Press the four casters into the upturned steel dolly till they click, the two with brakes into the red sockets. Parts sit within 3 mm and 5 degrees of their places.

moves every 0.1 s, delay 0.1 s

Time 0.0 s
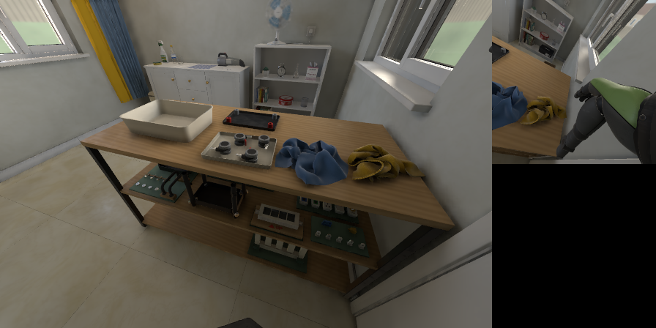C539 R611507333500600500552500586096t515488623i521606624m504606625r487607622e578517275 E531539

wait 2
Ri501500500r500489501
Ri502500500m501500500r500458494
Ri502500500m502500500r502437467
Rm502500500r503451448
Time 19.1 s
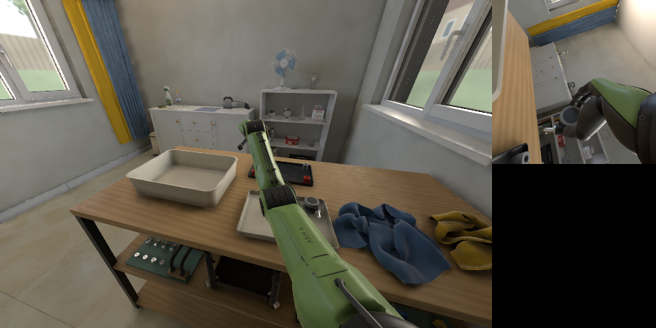C528 R505570452532566567442457569042t515518624i524576626m506576625r490543556e521579340 E465528

R512525508504497485500
R506520505503497489500
R503512503
hold
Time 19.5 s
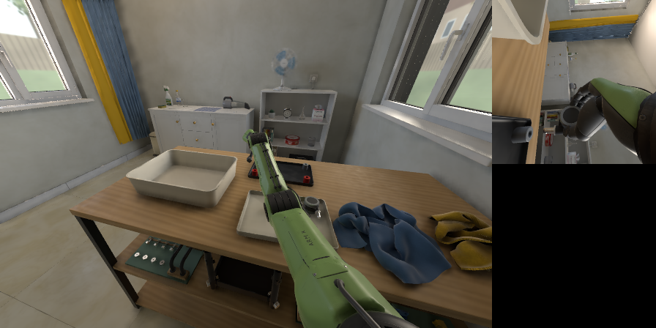C528 R511580456543554573430468565042t515518624i524576626m506576625r490543556e524584339 E465528

hold
hold
hold
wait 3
R499505498
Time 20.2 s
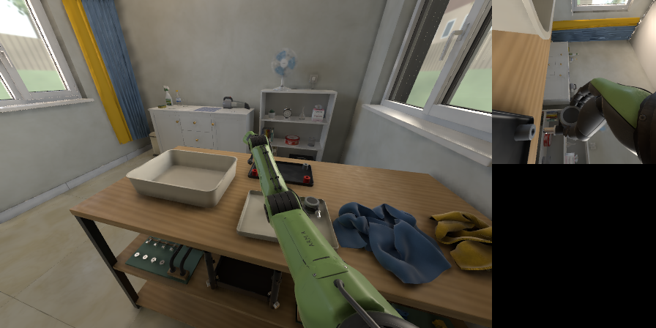C528 R512582456543553573430469564042t515518624i524576626m506576625r490543556e524584339 E465528

R499509498499500500500
R500511498
R500508499
R500507500
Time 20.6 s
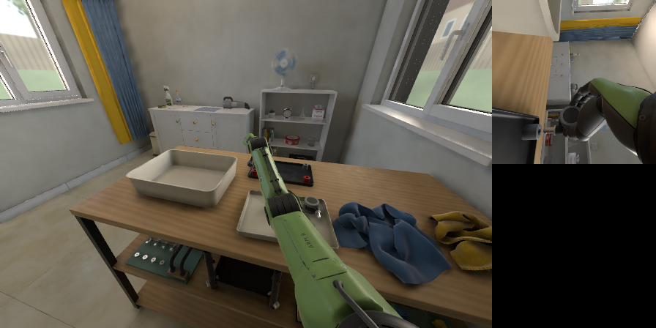C528 R512585456543554572430469565042t515518624i524576626m506576625r490543556e525586338 E465528

R500506500
R500507500
R500506499
R500504500
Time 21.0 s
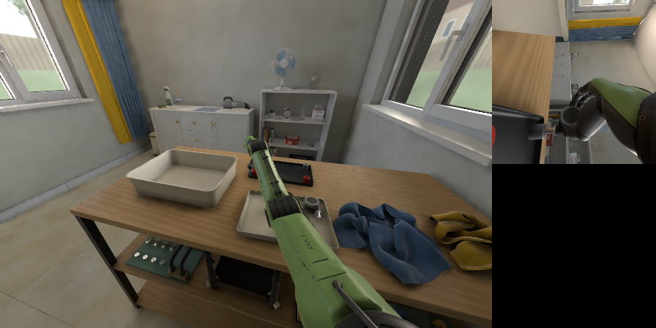C528 R512588456543554572430469565042t515518624i524576626m506576625r490543556e525587338 E465528

hold
hold
hold
R500502500t504539486i498479495m499481493
R500505500t505542484i498478494m499479492
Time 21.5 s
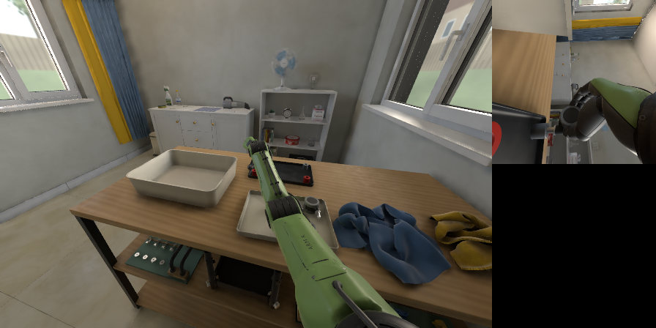C528 R512589456543554572430469565042t515518624i524576626m506576625r490543556e525588338 E465528

R500508500t505543484i498477494
R500509500
R499510500
R499510500
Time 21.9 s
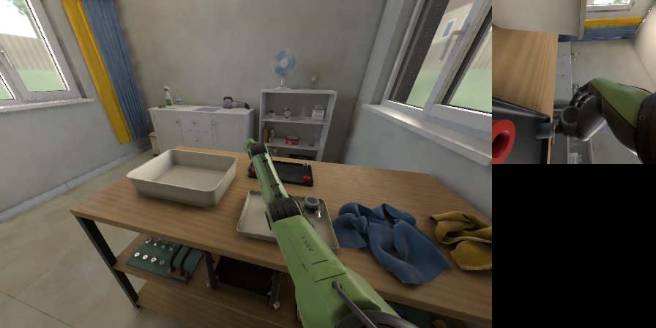C528 R512592456543554572430469564042t515518624i524576626m506576625r490543556e525589337 E465528

R500511500
R500515500500500500500
R500517500
R500521501
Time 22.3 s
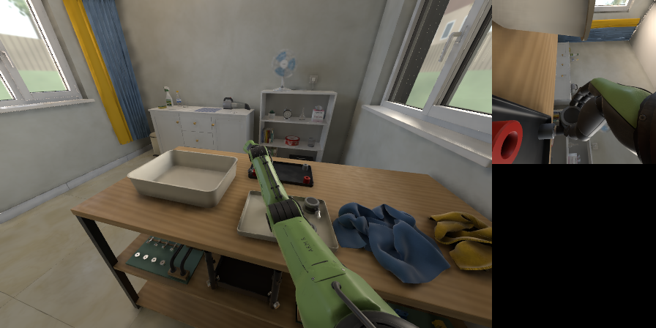C528 R512593456542553574430468564042t514519624i524576626m506576625r490543556e526590338 E465528

R501503503500500500500
R502503503499500500500
hold
R501504503
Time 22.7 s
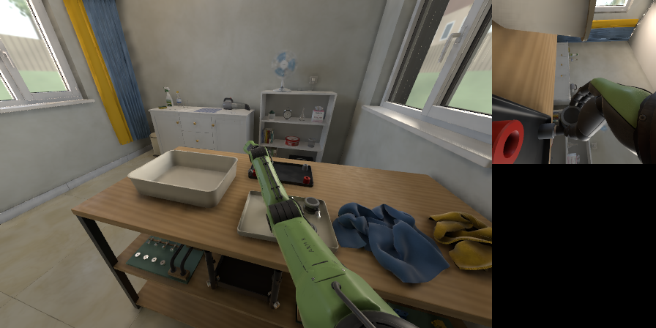C528 R512592457542553574430467563042t515518624i524576626m506576625r490543556e527591338 E465528

hold
R501503503
R500499503
R499496503
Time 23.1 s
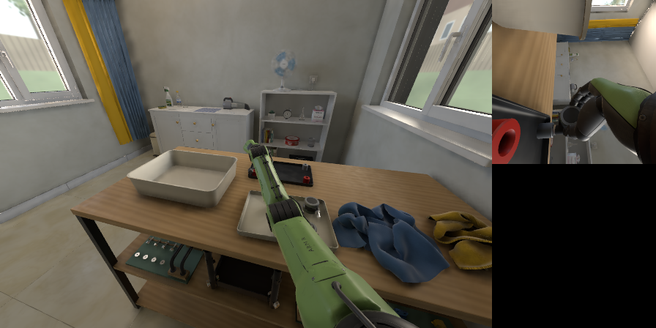C528 R512591457542553574430468564042t515518624i524576626m506576625r490543556e526590338 E465528

R498493502
R500501500500500500500
R500501500
R500498500e500497500
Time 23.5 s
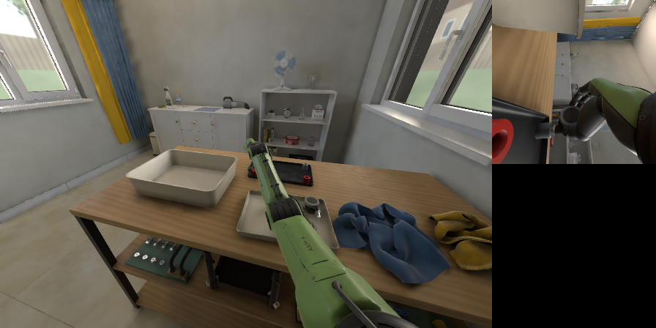C528 R512591456543554573430468564042t516518624i524575626m506575625r490543556e526589338 E465528

R500489501e500488500
R500479501e500480500
R499471500e500475501
R499469500e499474501
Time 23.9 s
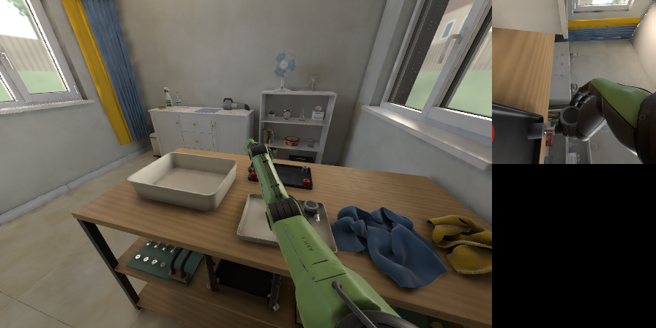C528 R512591456543553573430468564042t516518624i524575626m506575625r490543556e526590337 E465528

R500474500e500477500
R500479500e500479500
R500480500e500480500
R500481500e500481500
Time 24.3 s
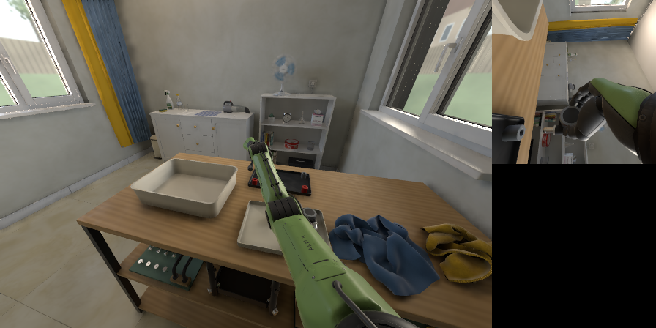C528 R512589456543553573430468564042t516518624i524575626m506575625r490543556e525589338 E465528

R500482499e500482500
R500488499e501484499
hold
R500500500
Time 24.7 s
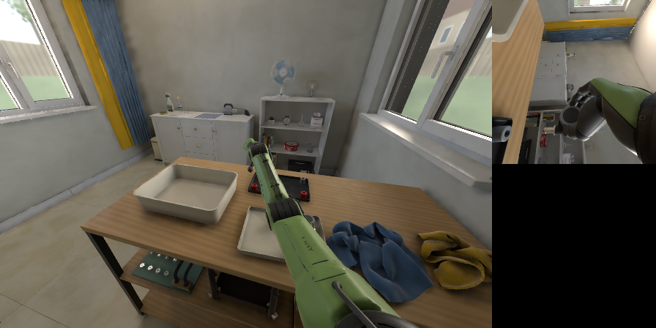C528 R512591456543553573430468564042t516518624i524575626m506575625r490543556e526590337 E465528

hold
hold
hold
R499505499
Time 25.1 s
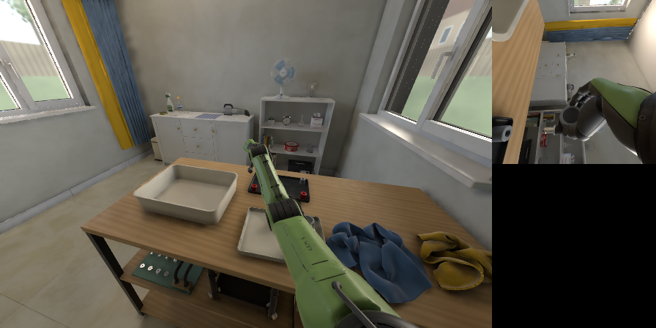C528 R512592456542553573430468564042t516518624i524575626m506575625r490543556e526589337 E465528

R499513500
R499522500499500500500
R499524499
R499522499499499500500
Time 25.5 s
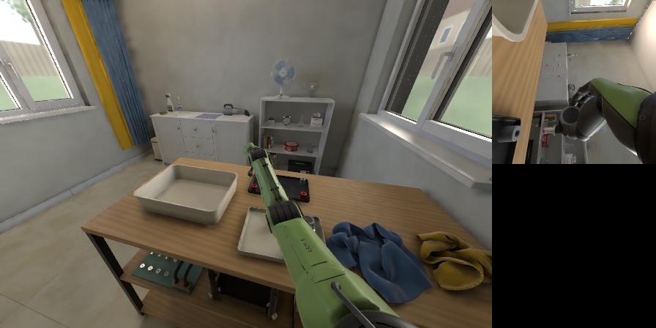C528 R512598456542554573430468564042t516518624i524575626m506575625r490543556e526591337 E465528

R499516499
R500509499
hold
R500499500
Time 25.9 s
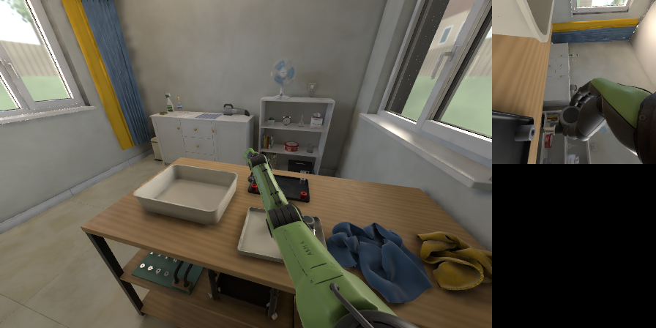C528 R512604456542554573429469564042t516518624i524575626m506575625r490543556e526594336 E465528

hold
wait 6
Rt503543483i497477494
R501500499
hold
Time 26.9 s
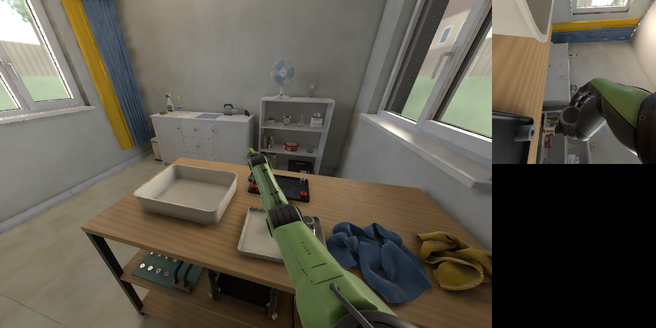C528 R512604456542554573429469564042t516518624i524576626m506575625r490543556e526594336 E465528

hold
R500499500500500500500
R500500500
R500505500500500499500
R501510499
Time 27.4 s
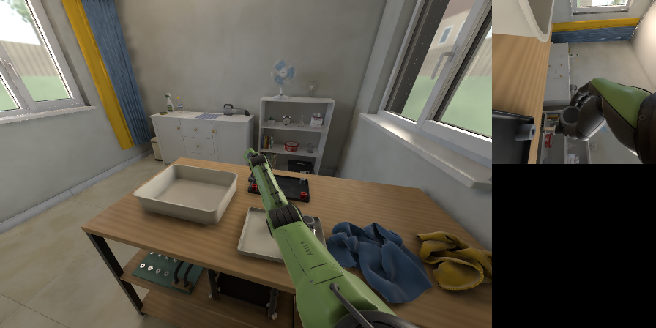C528 R512604456542554573429469564042t515518624i524576626m506575625r490543556e526594336 E465528

R501512499500499499500
R501509499
R500507500
R499507500
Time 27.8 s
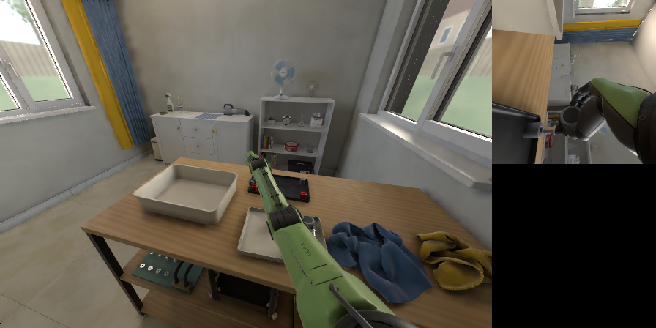C528 R512608455542554573429470563042t515518624i524576626m506575625r490543556e527595335 E465528

R499506500
R500506499
R501506500
hold
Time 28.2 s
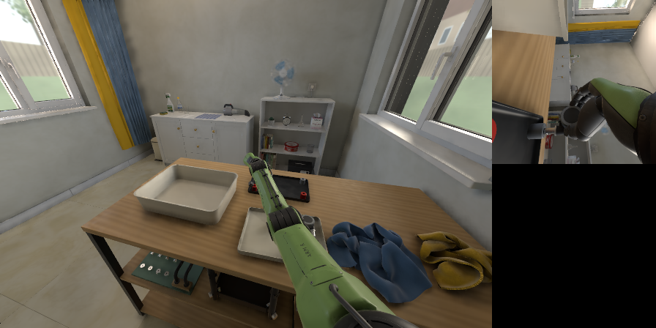C528 R512610456541553574428469563042t514519624i524576626m506576625r490543556e527596335 E465528

R501505500
hold
hold
R501500501
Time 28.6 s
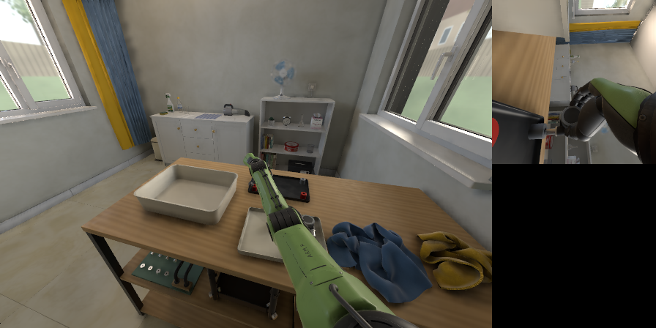C528 R512610456541553574428469563042t513519624i524576626m506576625r490543556e527596335 E465528

R501496501
R501492501
R500489500
R500491499
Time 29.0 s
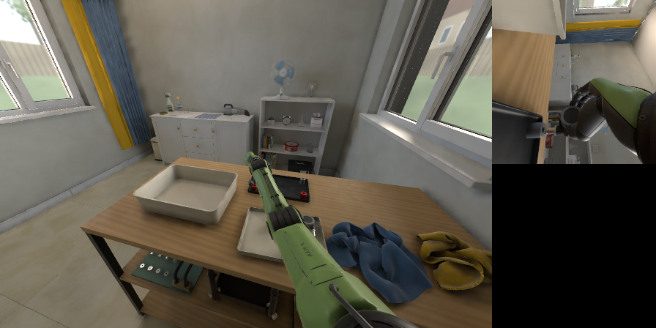C528 R512608456542554573429470563042t514519624i524576626m506576625r490543556e526595335 E465528

R500496499500500500500
hold
Rt506542484
hold
hold
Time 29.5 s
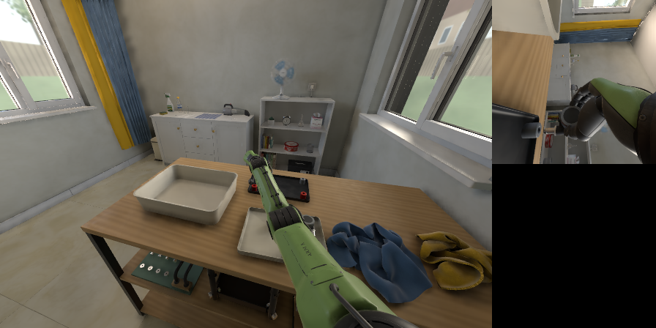C528 R512607455542554573429470563042t514519624i524576626m506576625r490543556e526595335 E465528

R500500500
hold
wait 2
R499502500
R499505501
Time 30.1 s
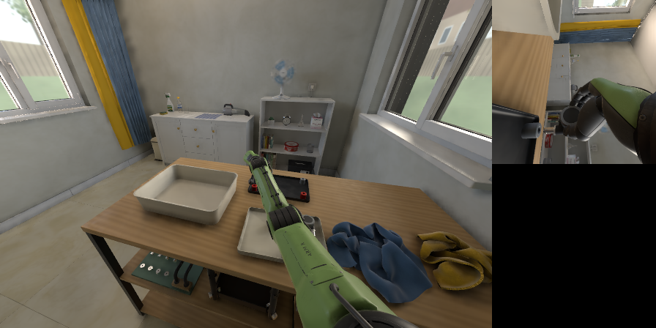C528 R512607456542554573429470563042t515519624i524576626m506576625r490543556e526595335 E465528

R499506501
R500506500
R500507500
R500507500
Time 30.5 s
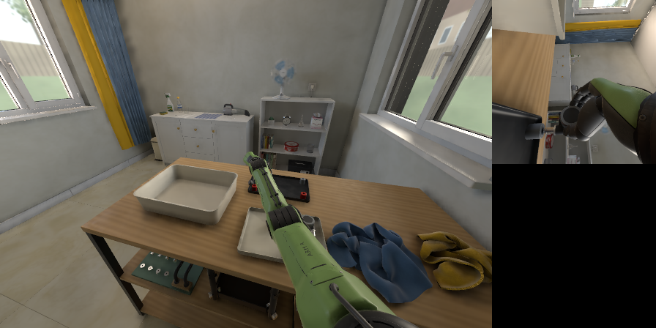C528 R512609456542554573429470563042t515519624i524576626m506576625r490543556e526595335 E465528

R500506500
hold
hold
R501501500
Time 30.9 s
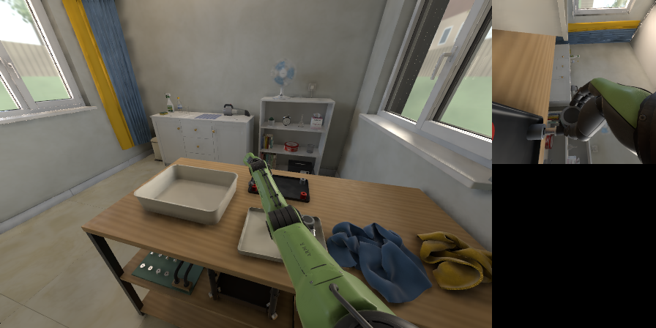C528 R512610456541554574428469563042t514519624i524576626m506576625r490543556e526595336 E465528

R501497500
R501493501
R500491500
R499492500
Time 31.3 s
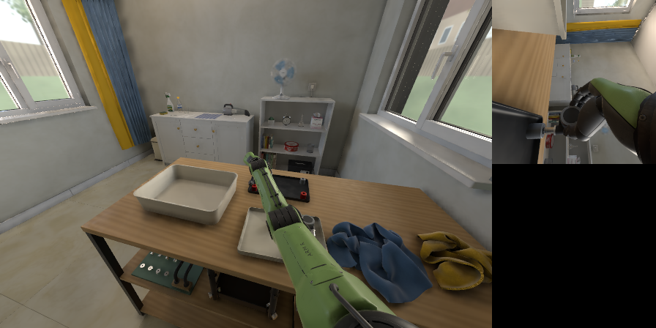C528 R512609456542554573429470563042t515519624i524576626m506576625r490543556e526595335 E465528

hold
R500499500500500501500
hold
R500499499500500500500
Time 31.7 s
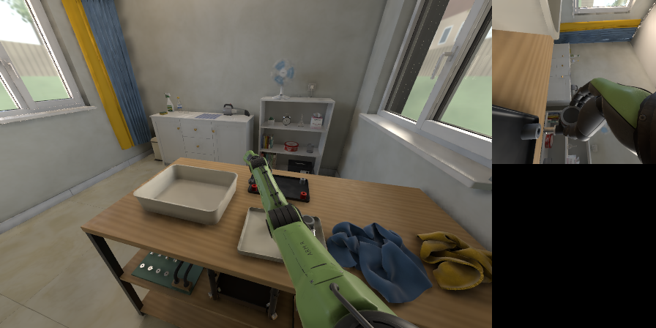C528 R512607456542554573429469563042t515518624i524576626m506576625r490543556e526594335 E465528

hold
hold
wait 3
R501502501
R501505501
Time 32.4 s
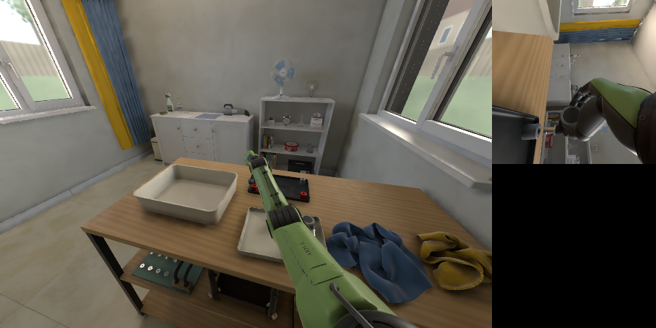C528 R512607456542554573429469563042t515518624i524576626m506576625r490543556e526594335 E465528

R501506501
R500506500
R500506500
R499507499
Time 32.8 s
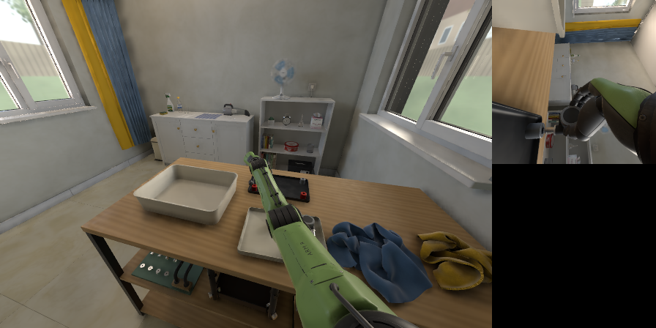C528 R512609456542554573429469563042t515518624i524576626m506576625r490543556e526594335 E465528

hold
hold
R501505501499500499500
hold
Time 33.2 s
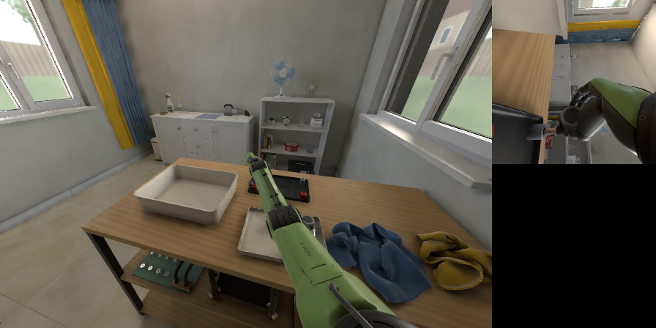C528 R512610456541554574429469563042t514519624i524576626m506576625r490543556e526595336 E465528

R501505500
hold
hold
R501501500
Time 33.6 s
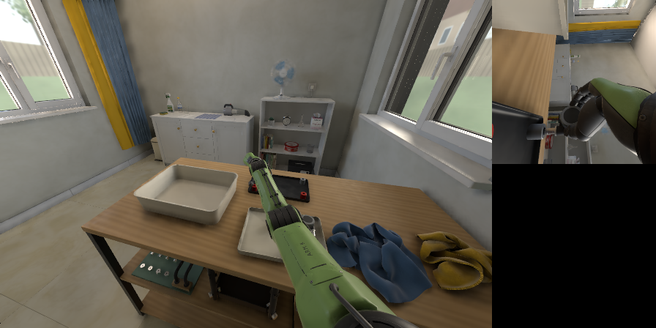C528 R512610456542554574428470563042t514519624i524576626m506576625r490543556e526595336 E465528

R501497500
R501493501
R501490500
R500492500
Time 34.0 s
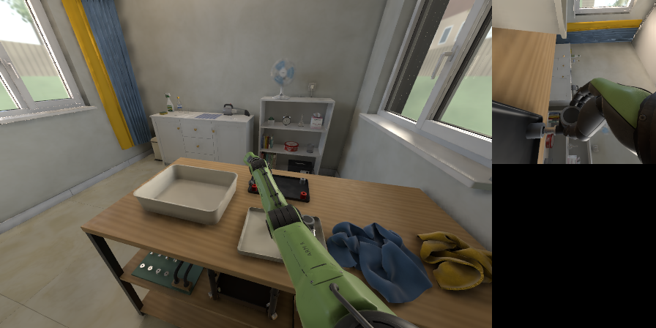C528 R512609456542554573429470563042t515518624i524576626m506576625r490543556e526594335 E465528

hold
R500499500500500500500
hold
hold
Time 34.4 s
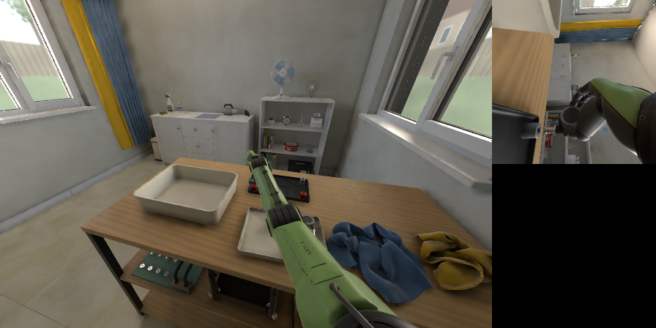C528 R512607456542554573429470563042t515518624i524576626m506576625r490543556e526594336 E465528

hold
hold
R500500500
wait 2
R499502498
R498504497
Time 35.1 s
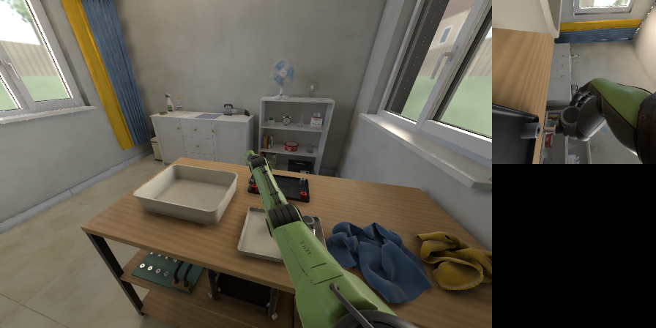C528 R512607456542554573429470563042t515518624i524576626m506576625r490543556e526594336 E465528

R499506497
R499506499
R500508500500500500500
R500507500
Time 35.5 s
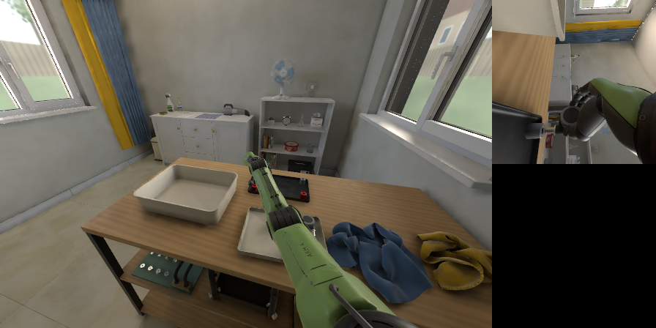C528 R512609455542554573428470563042t515518624i524576626m506576625r490543556e526595335 E465528

R500504499
hold
R499500500
hold
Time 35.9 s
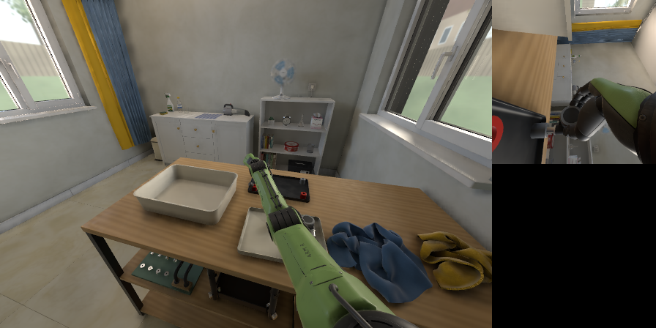C528 R512611455542554573428470563042t515518624i524576626m506576625r490543556e526596335 E465528

hold
R500503500
R500506500
R500508500500500500500
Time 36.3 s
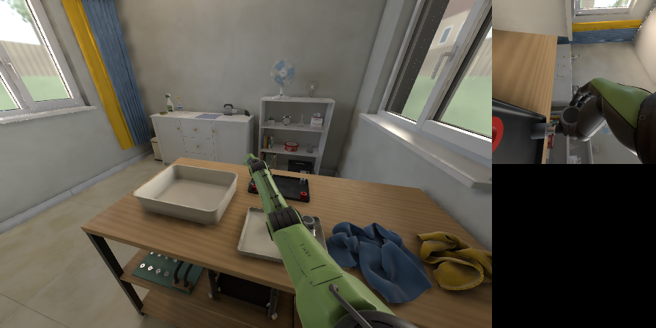C528 R512611456542554573428470563042t515518624i524576626m506576625r490543556e526596335 E465528

R500508500
R500509499
R500510498
R500512498500500500500
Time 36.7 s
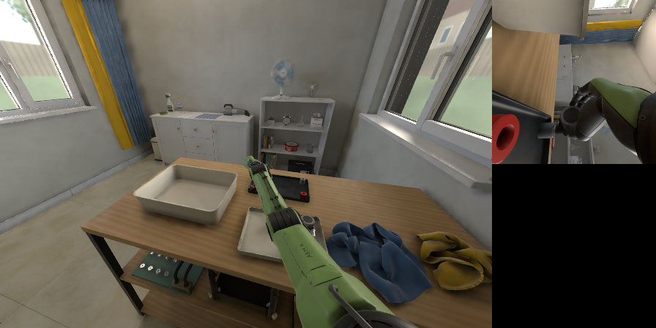C528 R512615456541554573428470563042t515519624i524576626m506576625r490543556e526596335 E465528

R501515499
R501518499
R501520499498500499500
R502522499i497475494
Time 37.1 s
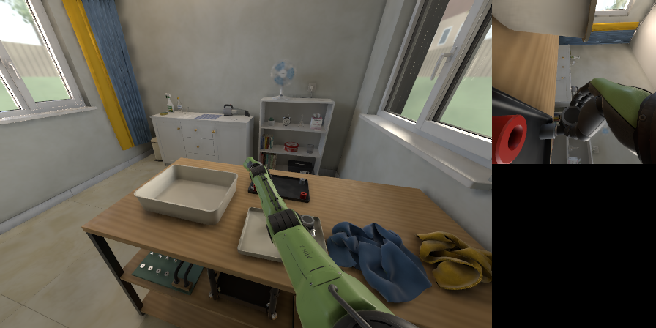C528 R512616456540553575428468562042t512519624i523576626m505577625r490543556e526597335 E465528

R502524499497500499500
Rt507541484i499476494m501478493
hold
hold
